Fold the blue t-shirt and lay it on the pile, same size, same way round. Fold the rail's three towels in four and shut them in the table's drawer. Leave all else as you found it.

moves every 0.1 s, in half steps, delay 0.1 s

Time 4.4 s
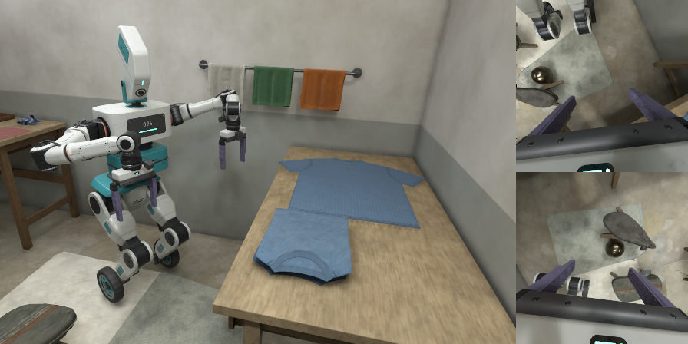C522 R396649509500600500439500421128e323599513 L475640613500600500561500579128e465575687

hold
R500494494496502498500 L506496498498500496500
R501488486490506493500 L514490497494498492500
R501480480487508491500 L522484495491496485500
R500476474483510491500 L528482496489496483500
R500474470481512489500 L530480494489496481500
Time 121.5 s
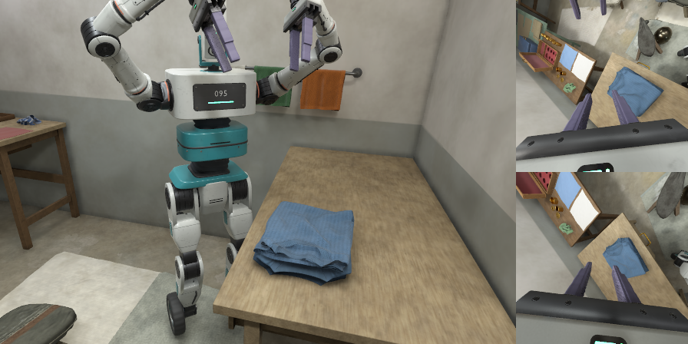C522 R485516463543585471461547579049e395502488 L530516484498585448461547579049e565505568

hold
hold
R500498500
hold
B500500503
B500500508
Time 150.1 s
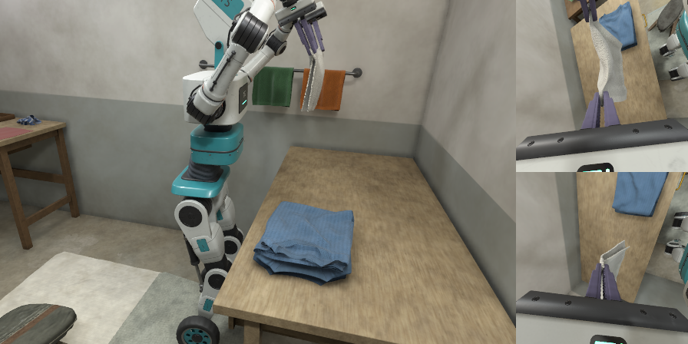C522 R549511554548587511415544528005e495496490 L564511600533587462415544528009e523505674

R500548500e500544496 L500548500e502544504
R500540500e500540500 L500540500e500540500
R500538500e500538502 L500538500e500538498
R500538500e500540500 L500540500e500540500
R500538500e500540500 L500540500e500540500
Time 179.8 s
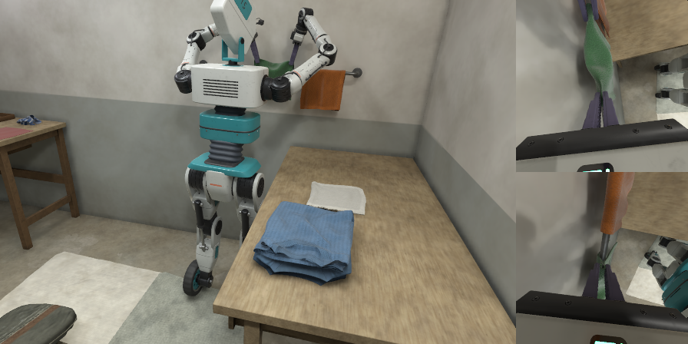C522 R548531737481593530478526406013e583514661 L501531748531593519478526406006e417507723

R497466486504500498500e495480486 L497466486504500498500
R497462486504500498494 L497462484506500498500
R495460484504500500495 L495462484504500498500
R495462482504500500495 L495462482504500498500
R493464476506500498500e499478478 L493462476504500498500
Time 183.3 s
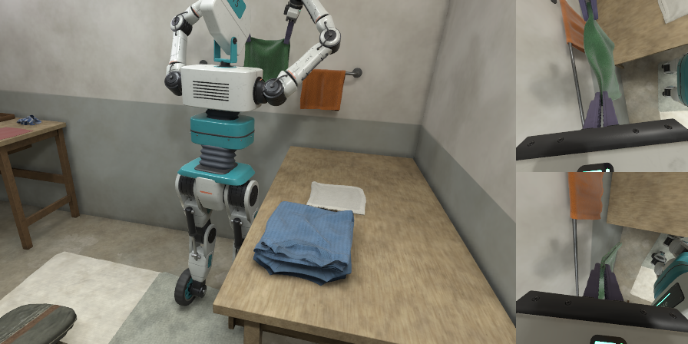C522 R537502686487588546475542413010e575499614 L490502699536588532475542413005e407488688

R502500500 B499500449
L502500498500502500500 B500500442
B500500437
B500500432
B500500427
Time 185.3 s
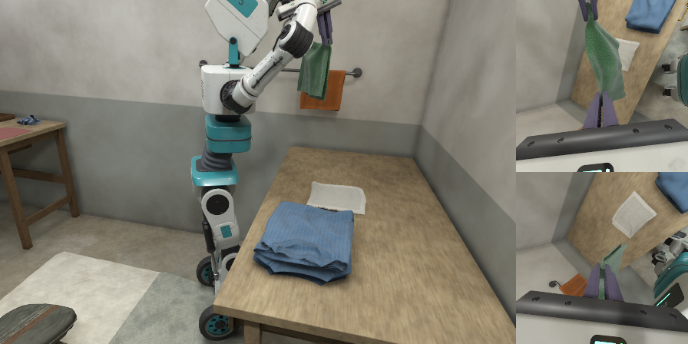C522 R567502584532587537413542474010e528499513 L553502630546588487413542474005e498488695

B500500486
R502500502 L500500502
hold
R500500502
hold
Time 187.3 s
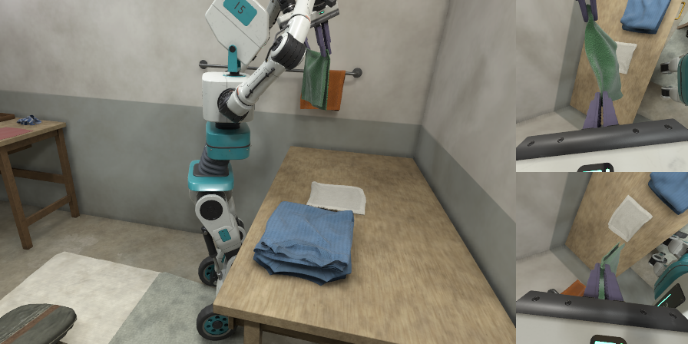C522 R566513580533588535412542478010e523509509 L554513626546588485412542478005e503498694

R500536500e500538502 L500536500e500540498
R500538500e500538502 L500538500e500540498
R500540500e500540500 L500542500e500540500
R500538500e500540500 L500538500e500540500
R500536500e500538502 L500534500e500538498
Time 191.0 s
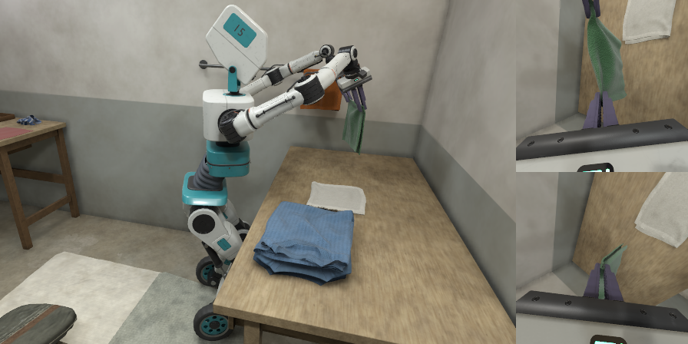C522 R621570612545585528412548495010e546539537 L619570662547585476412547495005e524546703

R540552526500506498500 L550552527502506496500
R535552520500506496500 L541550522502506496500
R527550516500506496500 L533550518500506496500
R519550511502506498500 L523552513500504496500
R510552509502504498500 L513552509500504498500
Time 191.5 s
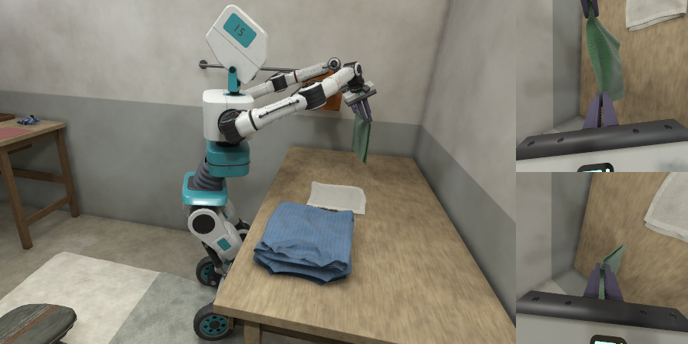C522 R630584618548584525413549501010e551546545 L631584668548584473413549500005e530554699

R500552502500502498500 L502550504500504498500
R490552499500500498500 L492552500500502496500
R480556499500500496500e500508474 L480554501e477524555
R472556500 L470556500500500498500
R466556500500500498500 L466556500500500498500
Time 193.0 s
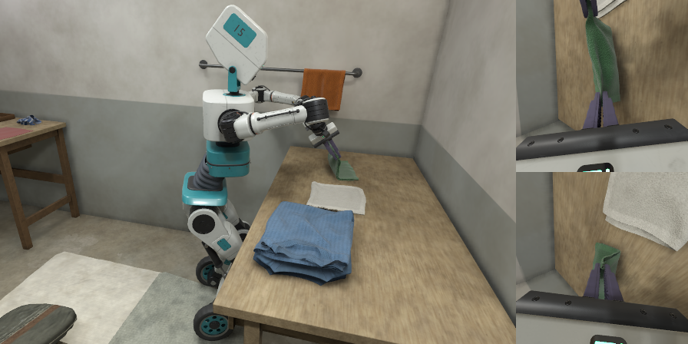C522 R599630619558578524419559502010e553556531 L600630669557578473420560502005e505575734

R444544503500500496500 L444544501500500496500e461512524
R444544501498500496500 L446542501500500496500e461514520
R446542503498500496500 L446542501500500496500
R448540503498500496500 L448540503500500496500
R448538501500500496500 L450540501500500496500
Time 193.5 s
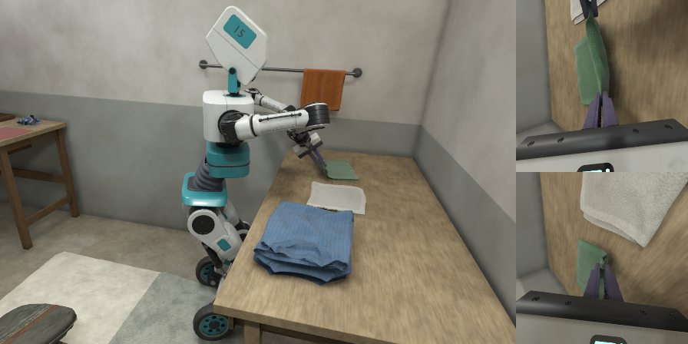C522 R582643620562575524422563502010e555562536 L584643670561575473423563502005e490581741

R452536501500500496500 L452538501500500496500
R456534501500500496500 L456532501500500496500
R462528502500500496500 L462528502500500496500
R468524500500500496500e504518530 L470524500498500496500
R482514499 L482512499
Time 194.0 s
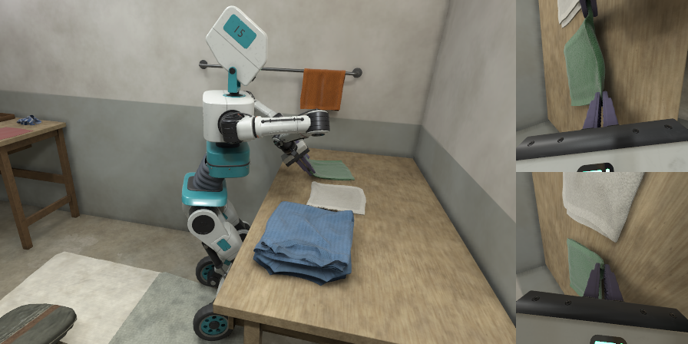C522 R572651620565572524425566502010e557569542 L573651670563572473425566502005e483584743

L494504500500502498500
hold
hold
hold
R504498500500500498510 L504496500500498500510
R506494500500500498518 L506494500500498500523
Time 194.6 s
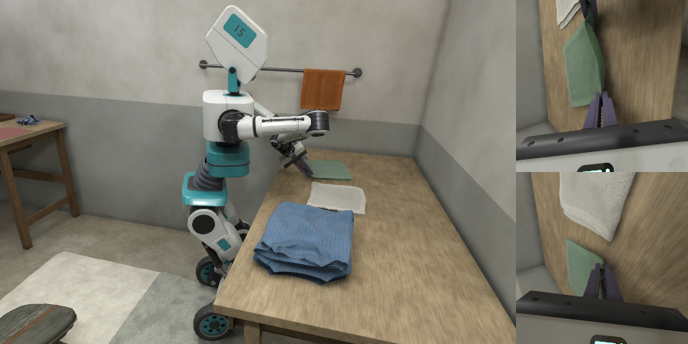C522 R570652620565572524425566502010e557570544 L571652670564572472426567502005e480585744

R508492500 L508492500
R506492500500500502520 L506492500500500500525
R496494500 L498492500500500502500
R488494499500498504500 L488492501500500504500
R480494501500498506500 L480494501502502506500
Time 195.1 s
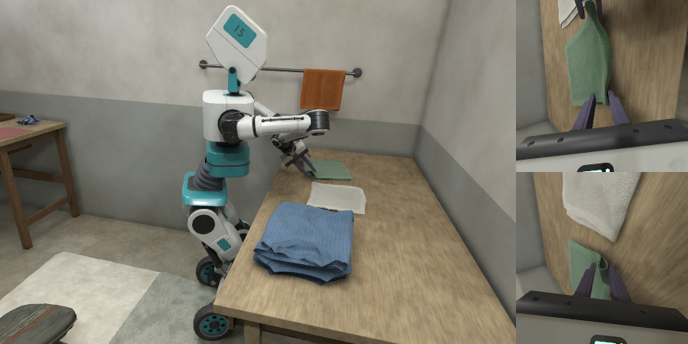C522 R571650620565572524425566502030e557569543 L572650670564572473425566501030e481584744

R474494500500500506504 L474494500502502506504
R474492500500500506500 L474494500500500506500
R478488501500500508500 L478490501500500506500
R486478501499500510500 L486480501500500508500
R490466501501500510504 L490468499499500512504
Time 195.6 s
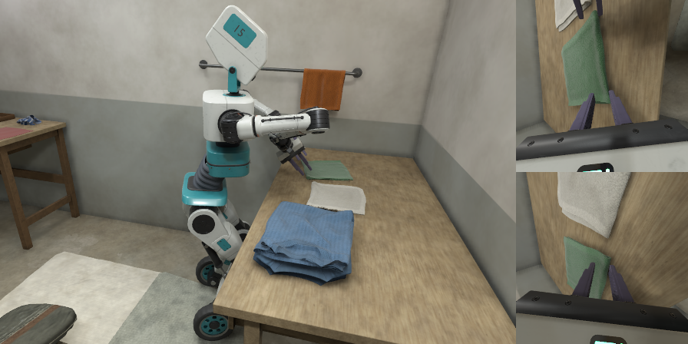C522 R565648620560576524421562502034e557567543 L566648671559576472422562502034e478582745

R492454502501500512500 L494454500501500514500
R494446500499500512500 L494444500501500512500
R496446500499502512500e487458481 L494446500501500512500
R498454500499500512500 L496452500499498512503
R500466494498490508500 L500462496495488510500
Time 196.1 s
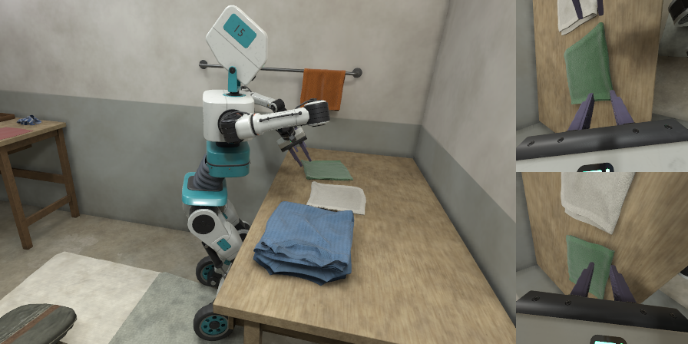C522 R563635621552582524415553502038e554558537 L564635671550582473415553502038e479578744

R503476488494482504500 L501472490493476510500
R505480480492478502500 L499476484493472510500
R508484474492478502500 L497476482491472510503e531482490
R510484465492478502500 L497478476491472510500e535480488
R512484459492478502500 L498480470491472510500e541480484
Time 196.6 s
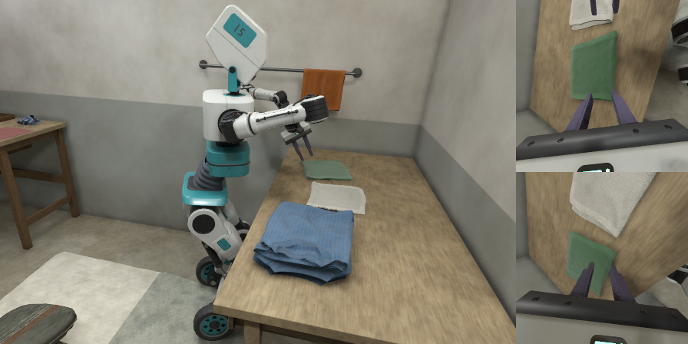C522 R564628616544586527414548486038e551553527 L564627668547585478412544482044e486574742

R515486453492478502500 L496482466491472510500
R517486449492478500500 L498480464492472508504
R517488445492480502500 L496482462492472508500
R517490443492480502500 L496484460491472510500
R519490443492478502500 L497484458491472510500
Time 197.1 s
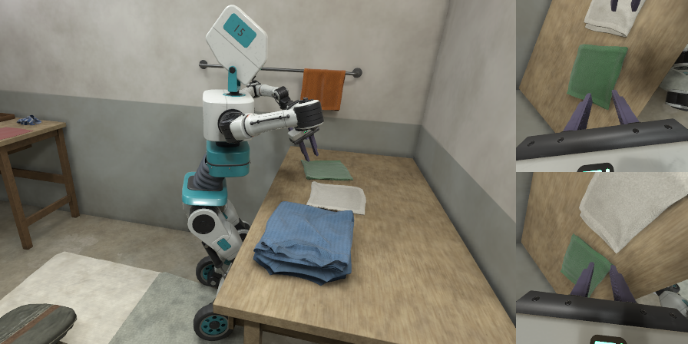C522 R568624603537588529418546465038e543555509 L563622658545588483417534455048e499568737

R520490441492478502500e461510448 L497484458491472510503
R518490441492478502500e461508452 L496486460491472510500
R518490441492478502497 L494486460491472510500
R517492443492478502500 L496488460491472510500
R517492447492478502500 L496490462493472510503
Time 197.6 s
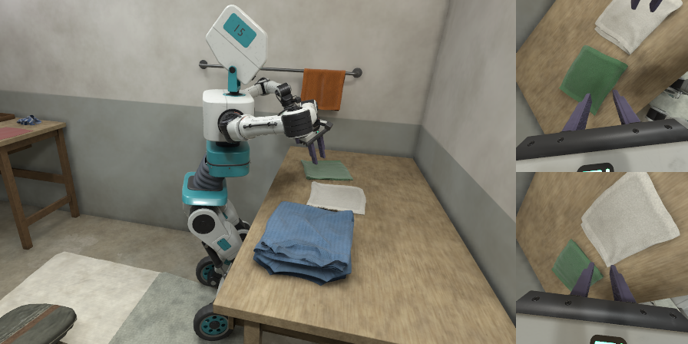C522 R573621587529591530427541446038e532559494 L561617647541590488430523432051e512562727

R515494453490478501500 L498488466494472508500
R515494457490478499500 L498488470492472508500
R512494463492478500500 L498492474491472510500e520484473
R510494471492480502500 L497492478491476510500e513484477
R505496484494488502500 L499494488496486506500
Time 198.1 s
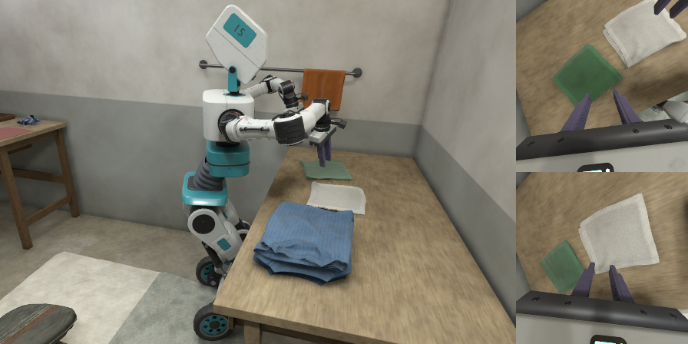C522 R577619574522593528440536428035e526562489 L561614638536593492450512414054e521558716

R500498496498496500500 L500498498498494502500
hold
hold
hold
B500500496
B500500488
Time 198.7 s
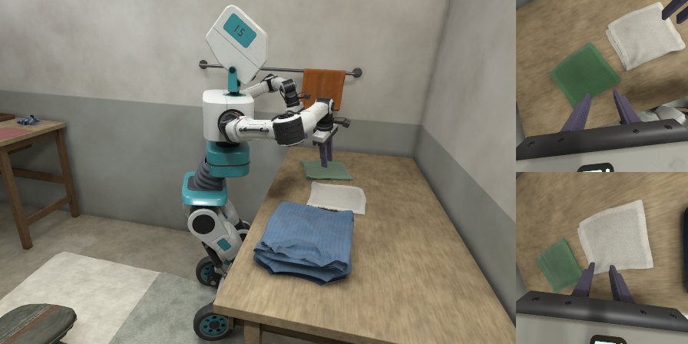C522 R577619572520594528444534425035e526562489 L561614636534594492456508411054e521557715

B500500479
R500500498 L500500498 B500500470
B500500462
L500500498 B500500455
B500500448
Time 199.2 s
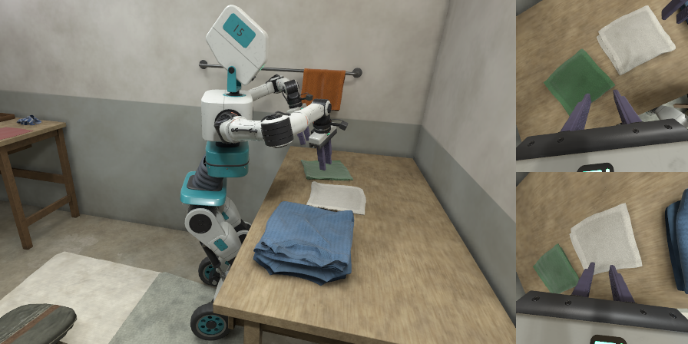C522 R574619561523594525437534430035e515562483 L563614627533594489448508415054e531557708

R500500498 B500500442
B500500436
L500500498500502498500 B500500431
B500500427
L498500500500500500500 B500500424
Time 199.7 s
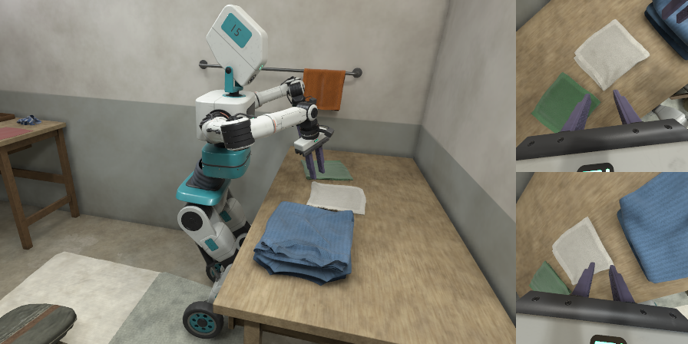C522 R560619536528594520423534446035e485562473 L565614602530594481429509430054e553557689

B500500421
L500500500 B500500420
R498500500 B500500420
B500500420
R500500500 B500500421
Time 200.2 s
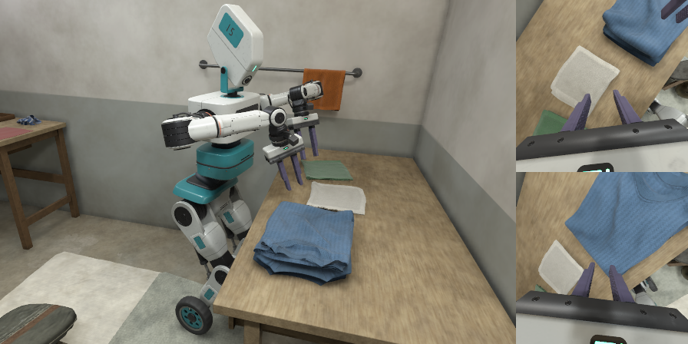C522 R531619507533594509410534475035e435562473 L557614568522594473410509457054e576557650

B500500424
B500500428
B500500432
B500500436
B500500442
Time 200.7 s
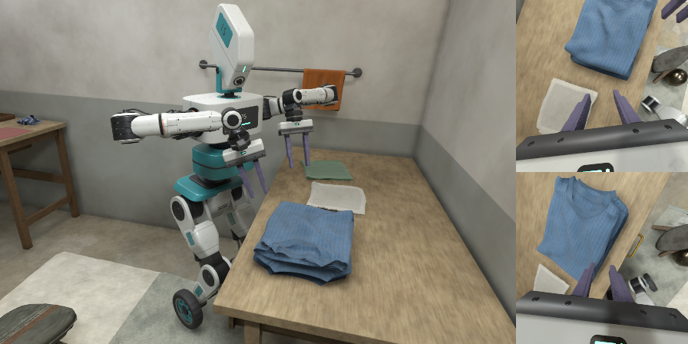C522 R503619492534594501406534499035e405562482 L544614544514594468402509481054e582557623

B500500448
R502500500 B500500455
B500500463
L502500500 B500500472
R502500502 B500500480
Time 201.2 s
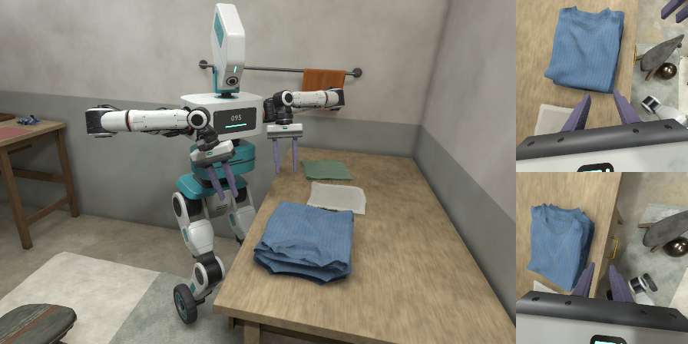C522 R480619485534594494408534516035e383562495 L530614529508594466400509500054e583557599

L502500502 B500500488
R502500500
hold
hold
hold
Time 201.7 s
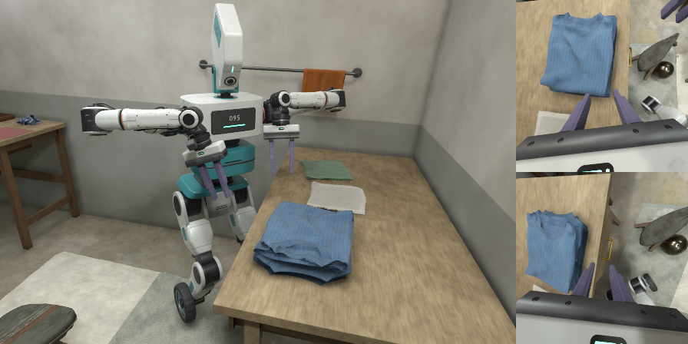C522 R476619485533594493408534520035e379562498 L527614527507594465400509504054e583557594

R498522500500500498500
R498544498498500496500
R496560498498500496500
R496568498500502496497
R496574498500502496500
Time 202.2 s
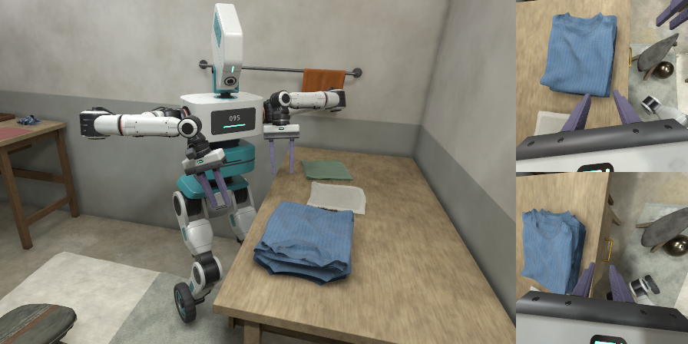C522 R475627484535593492409536520035e377566498 L527614527507594465400509504054e583557594

R496578496498500496500
R496578498498500496500
R496576498498502494500e496520502
R498570498498502494500
R498564498
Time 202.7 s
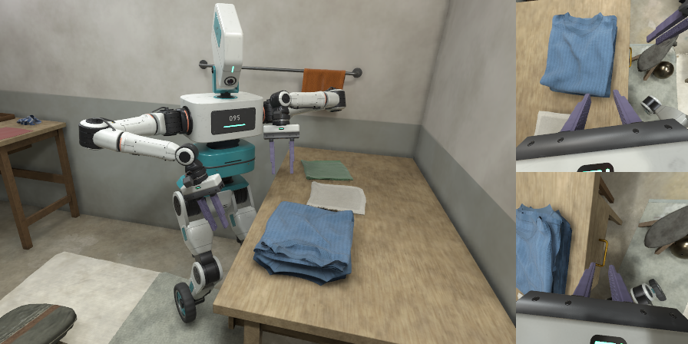C522 R474648484539592491411540521032e374573498 L527614526507594465400509504054e583556594

R502558498500500498500
R506550498
R512548497
R518546497
R522544495
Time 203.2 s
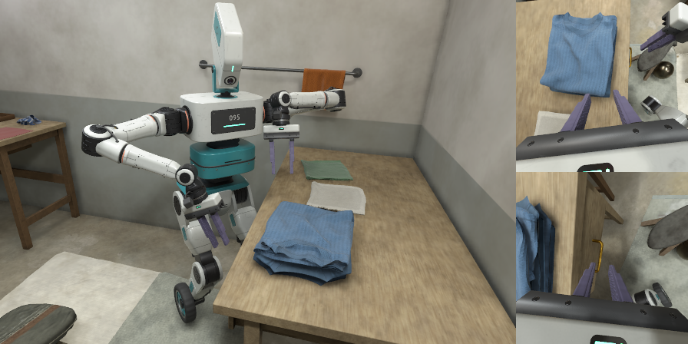C522 R476664483541591491412542521032e377578496 L527614527507594465400509504054e583556594

R522542493
R524538493e535510484
R522534495e533506486
R520528495
R514526497
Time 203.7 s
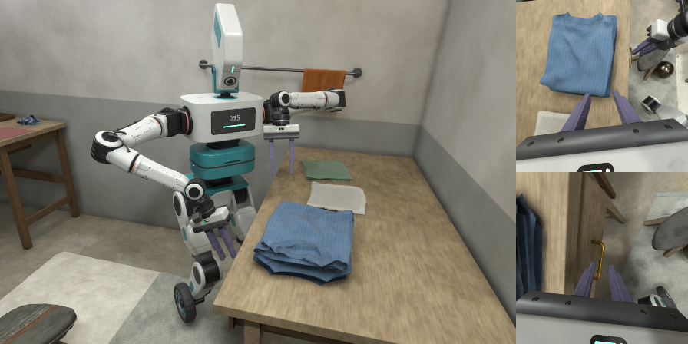C522 R482675482541591491412542521032e387582492 L527614527507594465400509504054e583557594

R508514496
hold
R500500500
hold
R500502500
R504508498
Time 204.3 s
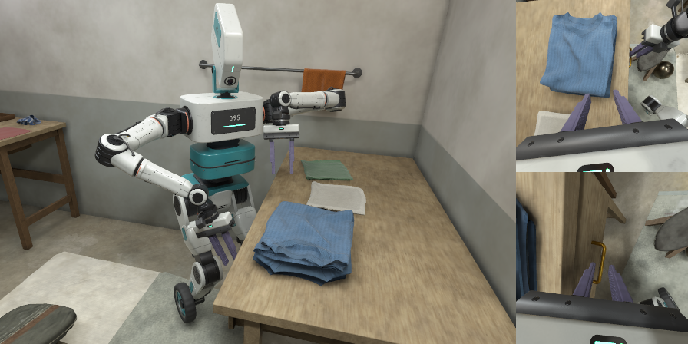C522 R484679481541591491412542521032e390584491 L527614527507594465400509504054e583557594

R510518497
R512526497
R512528497500500500497
R512526497
R512522497
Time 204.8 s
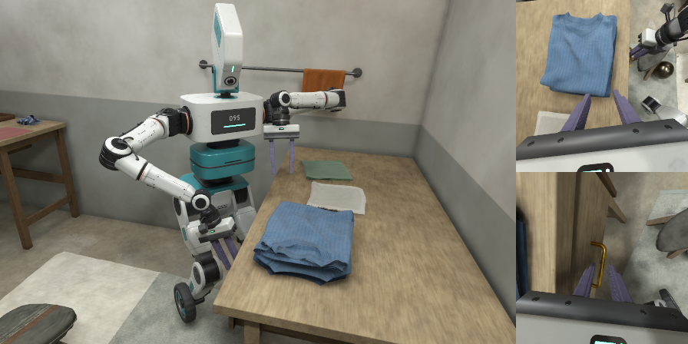C522 R487684480541591491412542521032e393586490 L527614527507594465400509504054e583557594

R506514498498500500497
hold
hold
R498500500500500500492
hold
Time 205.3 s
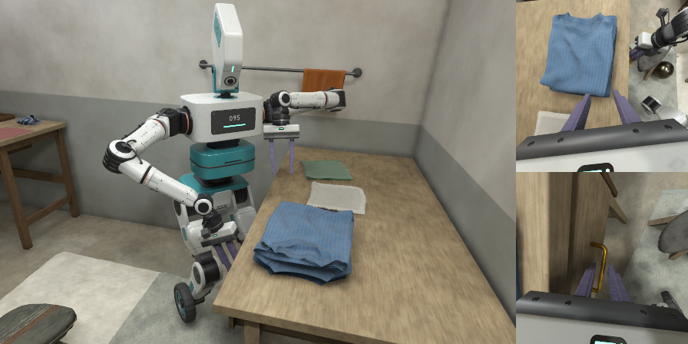C522 R488687480541591490412542520029e396588490 L527614527507594465400509504054e583557594

R500500500500500500492
hold
R500500500500500500495
hold
R500500500500500500496
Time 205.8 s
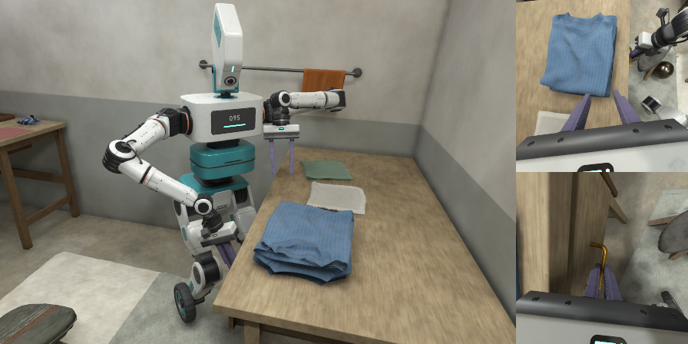C522 R488687480541591490412542520010e395588490 L527614527507594465400509504054e583557594

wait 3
R496500500
R492500502
R486500503
R478500505
R470500506502502502500
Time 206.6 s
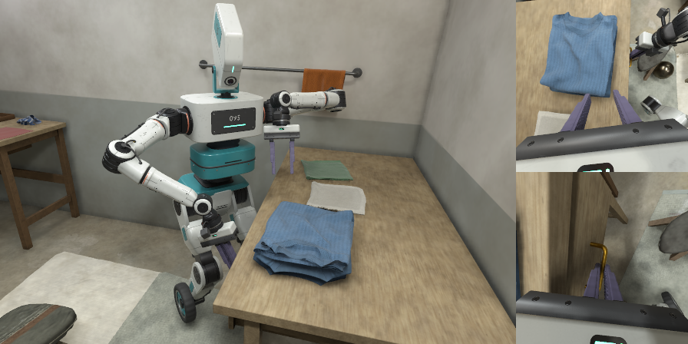C522 R488687480542590490412543520010e395588490 L527614526507594465400509504054e583557594

R463500508
R457500509
R451500511
R447500513
R443500513
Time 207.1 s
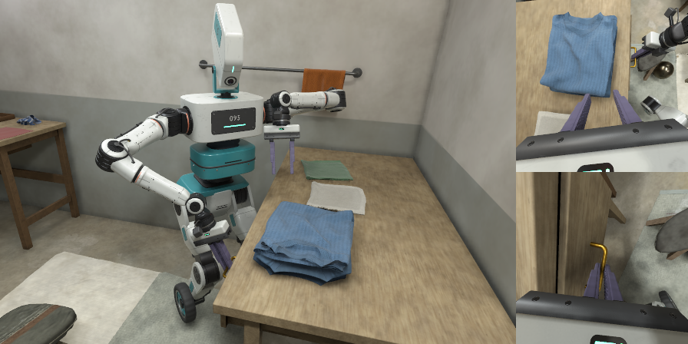C522 R480687482543590490412544520010e386588493 L527614526507594465400509504054e583557594

R441500513
R439500514
R439500514
R439500514
R441500513
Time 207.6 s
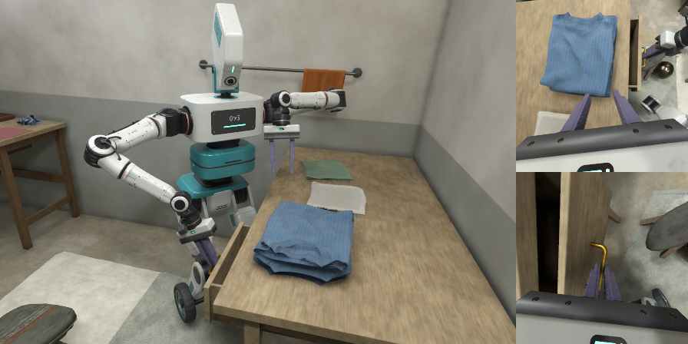C522 R469687485543590490412544520010e376587497 L527614526507594465400509504054e583557594

R443500513
R445500513
R449500511
R455500509
R461500508
